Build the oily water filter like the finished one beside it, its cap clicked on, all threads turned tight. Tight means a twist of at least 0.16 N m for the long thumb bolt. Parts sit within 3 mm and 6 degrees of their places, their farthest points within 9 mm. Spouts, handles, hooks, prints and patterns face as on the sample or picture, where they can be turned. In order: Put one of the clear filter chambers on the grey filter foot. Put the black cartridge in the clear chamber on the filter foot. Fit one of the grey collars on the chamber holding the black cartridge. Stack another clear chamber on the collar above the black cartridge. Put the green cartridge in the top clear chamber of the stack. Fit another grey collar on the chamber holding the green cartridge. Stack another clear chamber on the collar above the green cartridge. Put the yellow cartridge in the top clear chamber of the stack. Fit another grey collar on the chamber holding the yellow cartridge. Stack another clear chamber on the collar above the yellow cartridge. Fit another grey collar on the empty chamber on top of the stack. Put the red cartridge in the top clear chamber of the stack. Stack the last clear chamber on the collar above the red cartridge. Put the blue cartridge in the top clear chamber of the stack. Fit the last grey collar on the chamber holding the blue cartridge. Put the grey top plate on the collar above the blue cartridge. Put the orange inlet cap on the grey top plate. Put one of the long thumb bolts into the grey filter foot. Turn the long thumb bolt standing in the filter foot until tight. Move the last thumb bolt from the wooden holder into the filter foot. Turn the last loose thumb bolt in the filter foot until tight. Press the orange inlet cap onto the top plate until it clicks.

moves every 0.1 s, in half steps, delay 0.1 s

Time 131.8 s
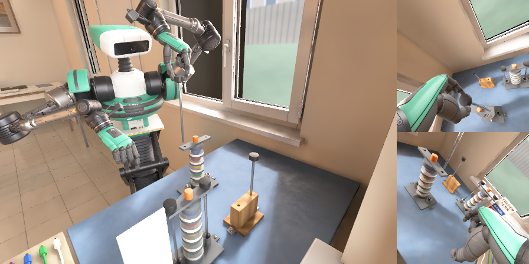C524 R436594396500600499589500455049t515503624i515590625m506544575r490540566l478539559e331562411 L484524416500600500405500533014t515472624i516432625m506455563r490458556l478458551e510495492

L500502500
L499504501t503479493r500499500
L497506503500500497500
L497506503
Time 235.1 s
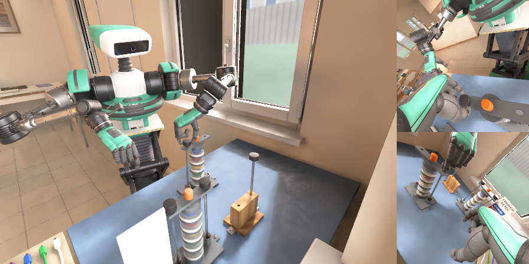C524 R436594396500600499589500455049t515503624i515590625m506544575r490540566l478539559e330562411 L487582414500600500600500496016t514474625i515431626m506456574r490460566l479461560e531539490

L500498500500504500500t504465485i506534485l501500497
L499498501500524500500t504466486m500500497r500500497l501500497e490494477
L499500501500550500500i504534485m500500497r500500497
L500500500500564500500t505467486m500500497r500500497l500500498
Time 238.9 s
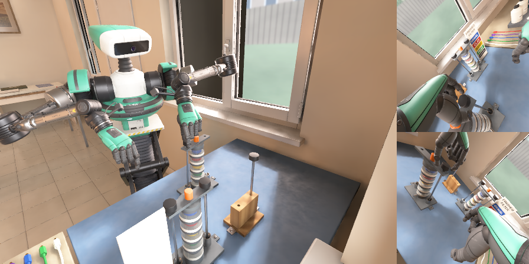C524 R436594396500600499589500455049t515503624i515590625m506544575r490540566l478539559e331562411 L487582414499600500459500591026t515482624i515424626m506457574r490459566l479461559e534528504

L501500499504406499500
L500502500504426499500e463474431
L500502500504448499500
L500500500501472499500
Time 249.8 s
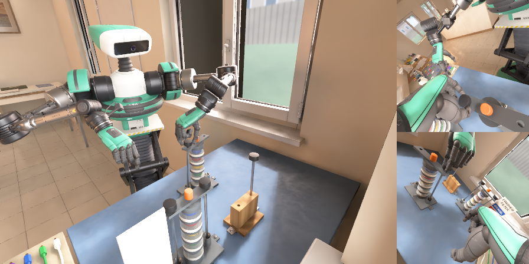C524 R436594396500600499589500455049t515503624i515590625m506544575r490540566l478539559e330562411 L487582414500600500598500518016t515475625i515431626m506457574r490460566l479461559e533539495

L500500500500504500500t502473490i504527489m500500497r500500497l500500497
L500498500500526500500t503467487i505531487m500500497
L500498500500550500500m500500497r500500497
L500500500500562500500t504467487i506532487m500500497r500500497l501499498
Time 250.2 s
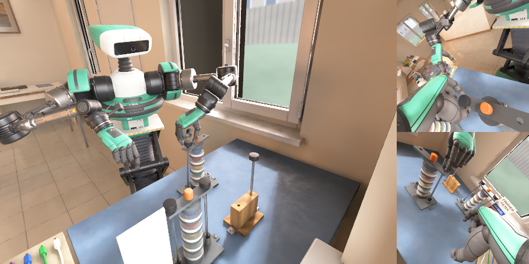C524 R436594396500600499589500455049t515503624i515590625m506544575r490540566l478539559e330562411 L488582414500600500599500512013t515473624i515433625m506456572r490460564l479460557e533539493

L500502500500562500500m500500497l501499498e476498449
L499498501500540500500m500500497r500500497l501499498
Li506532486m500500497l500500498
L500500500499502499500m500500497r500499497l500500498
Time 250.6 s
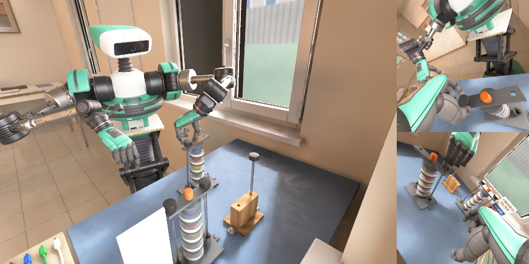C524 R436594396500600500589500455049t515503624i515590625m506544575r490540566l478539559e331562411 L487582414499600500596501473013t515473624i515433625m507456568r490460561l479459554e529539484

hold
Lm500500497r500499498l500499498
hold
hold
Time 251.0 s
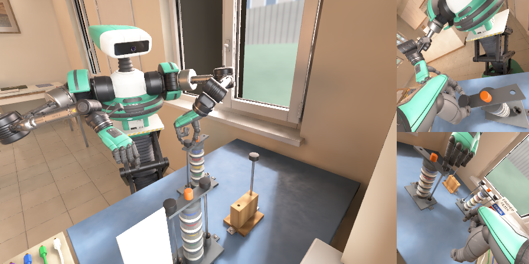C524 R436594396500600499589500455049t515503624i515590625m506544575r490540566l478539559e331562411 L487582414500600500596500472013t515473624i515433625m507456565r490459558l479459552e528539484

Lt502482495i503517495
L501500501500498500500t501500500i500501500m500500501r500500501l500501501
Lt500501500i500499500
L500500500501500499500t500501500i500499500
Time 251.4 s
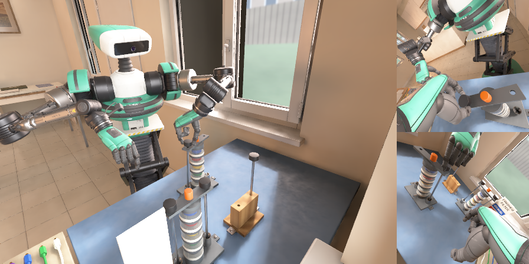C524 R436594396500600499589500455049t515503624i515590625m506544575r490540566l478539559e330562411 L488582414500600500596500472015t515474624i516433625m507456563r490459557l478459552e529539484

Lt500501500i500498500
L500500500500496500500t500502500i500498500
L500498500500478500500t500508500i500492500m500500504r500500502l501500502
L500498503500454500500t500506500i500493500m500500506r500501504l500500502
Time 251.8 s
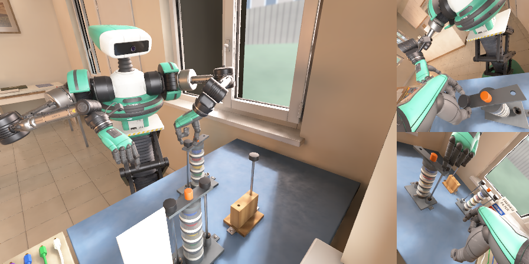C524 R436594396500600500589500455049t515503624i515590625m506544575r490540566l478539559e330562411 L488582414500600500597500475019t515477624i515430625m507456564r490459558l478460552e529539484

L500498503500432500500i500497500m500500506l501501505
L501498501500416500500m500500506r500502503l500501504e527492572
L500496500500408500500i500501500r500500502l500501504
L499496501499406501500r500500502l500500502
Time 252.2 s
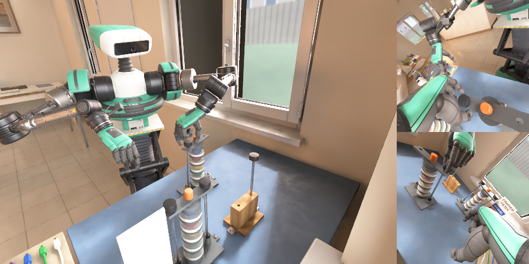C524 R436594396500600499589500455049t515503624i515590625m506544575r490540566l478539559e330562411 L488582414501600501597499525026t515482624i515425625m507457572r490461563l479461557e533539495

L499498501499408501500m500500501r500500502
L499498501500408500500t500499500r500500502l501500501e510482556
L497498500501408501500
L496498501501408501500r500499501
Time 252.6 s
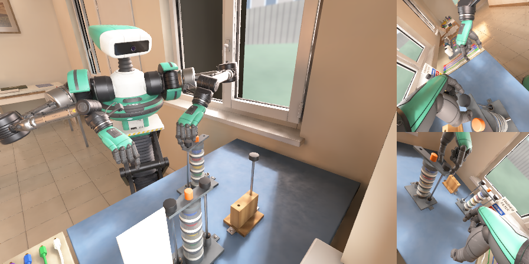C524 R436594396500600500589500455049t515503624i515590625m506544575r490540566l478539559e330562411 L488582414501600500560499580026t515482624i515425625m507457574r490461565l479461559e536537508

L496498501501406501500
L499500501501406501500
L499500499500406500500e489474464
L499500499501406499500
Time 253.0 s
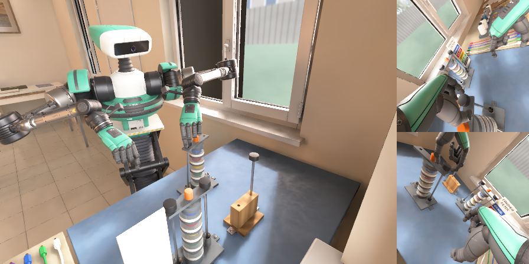C524 R436594396500600499589500455049t515503624i515590625m506544575r490540566l478539559e331562411 L487582414500600500506500600026t515482624i515425625m507457574r490460566l479461559e536534510

L500500497503406500500e475460431
L501502499503406500500
L501500499503410497500
L500500500503418497500
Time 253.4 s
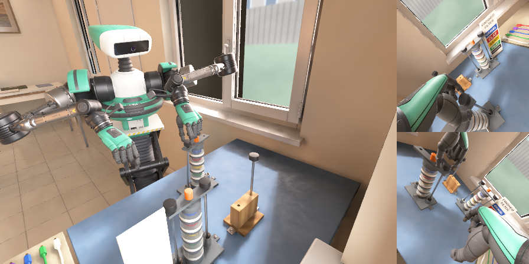C524 R436594396500600499589500455049t515503624i515590625m506544575r490540566l478539559e331562411 L488582414499600500443500582026t515482624i515425625m507457574r490460566l479461559e532527498

L500500500503436500500
L500502500503458500500
L500500500501480499500e488492481
L500500503501492499500
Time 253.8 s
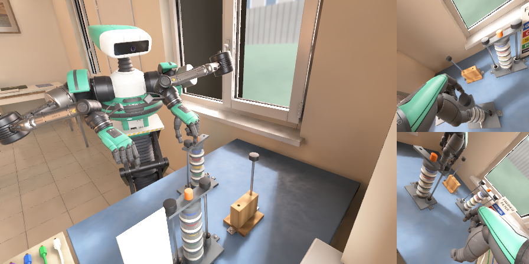C524 R436594396500600499589500455049t515503624i515590625m506544575r490540566l478539559e331562411 L488582414500600500412500547026t515482624i515425625m507457574r490460566l479461559e526524486

hold
L500500500
hold
hold
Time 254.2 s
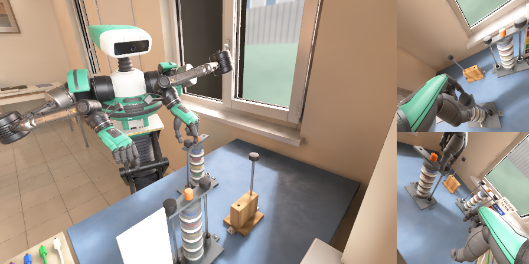C524 R436594396500600499589500455049t515503624i515590625m506544575r490540566l478539559e330562412 L488582414500600500411500545026t515482624i515425625m507457574r490460566l479461559e526523485

hold
L501500499500492500500
L503500497500482500500
L504500496500480500500
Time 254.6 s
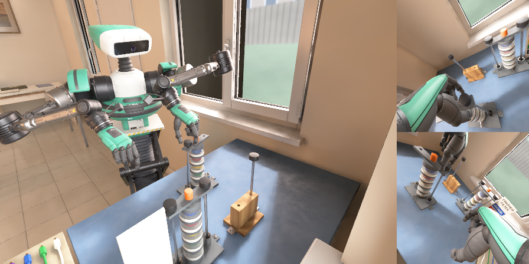C524 R436594396500600499589500455049t515503624i515590625m506544575r490540566l478539559e330562412 L488582414500600500409500542026t515482624i515425625m507457574r490460566l479461559e525523485

L502500496500484500500t500497500i500502500
L501500499500490500500t500492500i500508500
Lt500488500i500512500
Lt500495500i500506500
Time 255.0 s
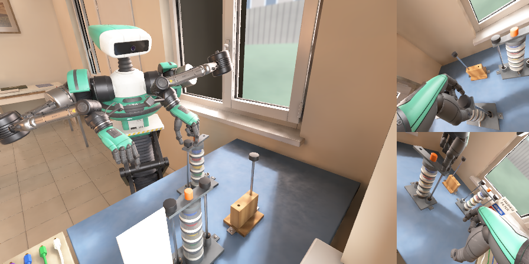C524 R436594396500600499589500455049t515503624i515590625m506544575r490540566l478539559e330562412 L488582413500600500406500533022t515479624i515427625m507457574r490460566l479461559e524523482

Lt500496499i500504499
Lt501490497i502511497m500500497r500500497l500500498
L500500500500504500500t501484495i502516495
L500498500500526500500m500500497r500500497l501500497
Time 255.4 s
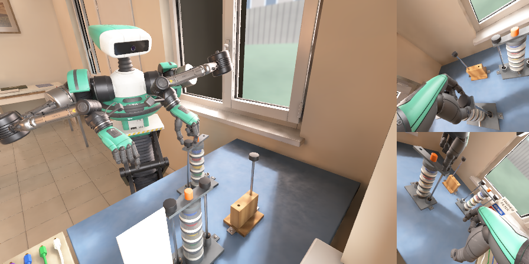C524 R436594396500600499589500455049t515503624i515590625m506544575r490540566l478539559e330562412 L488582413500600500406500533015t515474624i516432625m507457572r490460564l479461558e524523482

L499498501500554500500t501483495i502517495m500500497r500500497e526504544
L500498503499584501500t501483496m500500497l501500498
L500498503499604501500m500500497r500500497l500500498e545524592
L501496501497614500500m500500497r500500497l500500498
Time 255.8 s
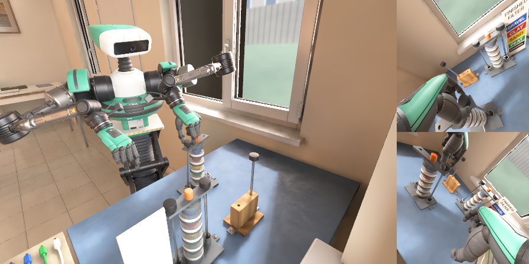C524 R436594396500600500589500455049t515503624i515590625m506544575r490540566l478539559e330562412 L488583413500600501429499570014t515474624i515433625m507456568r491460561l480461556e528525490

L500496500496616501500
L501496501496610501500m500500497r499499497l500499498e522534575
L503496500496604501500
L501496499497598500500
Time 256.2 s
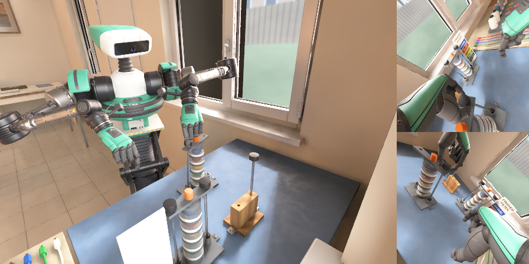C524 R436594396500600499589500455049t515503624i515590625m506544575r490540566l478539559e330562411 L488583413500600501501499600014t515474624i515433625m507456565r490460558l479460553e535532508

L503498497499596501500m500499498r500499499l500499498
L503500497499598501500
L503500500499602501500
L503500500500606500500i502516496r500498499
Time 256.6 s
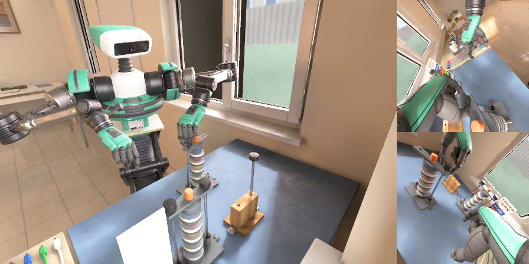C524 R436594396500600499589500455049t515503624i515590625m506544575r490540566l478539559e330562411 L488582413501600500565499576015t516474624i515433625m507456563r490459557l478459551e536536509

L501502499501612501500
L499502499501610501500
L497502500500594500500
L499500501500570500500
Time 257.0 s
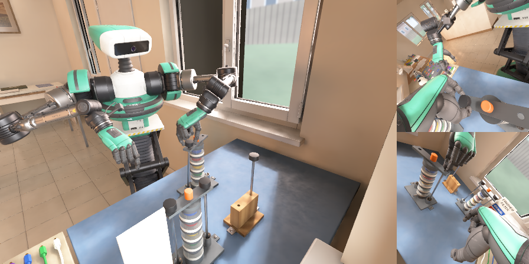C524 R436594396500600499589500455049t515503624i515590625m506544575r490540566l478539559e331562411 L488582413499600500600501509015t516474625i515434625m507455563r490457556l478459551e533540494

L501500501500538500500
L501500501500514497500
Lt499482495l500499500
hold
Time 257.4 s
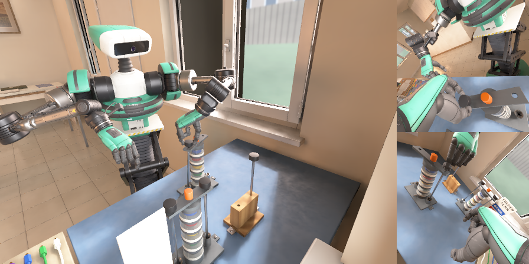C524 R436594396500600499589500455049t515503624i515590625m506544575r490540566l478539559e331562411 L488582413499600500599501484015t517474625i515434625m507455563r490457556l478459551e530541486

Lt499488497i502510498
Lt500497500i500502500l500501500
L501500499t501501500i500499500
Lt501501500i500499500
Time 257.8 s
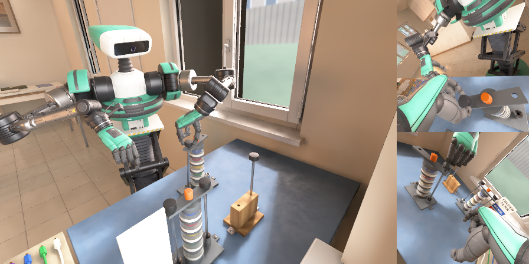C524 R436594396500600499589500455049t515503624i515590625m506544575r490540566l478539559e331562411 L488582413500600500599500485016t516475625i515433625m507455563r490457556l478458551e530541486

Lt500502500i500499500
Lt500503500i500498500
L500500500500492500500t499507500i500494500m500501503r500501502l501500501
L500500500500476500500t499505500i500493500m500501506r500503504l501502505e509490522
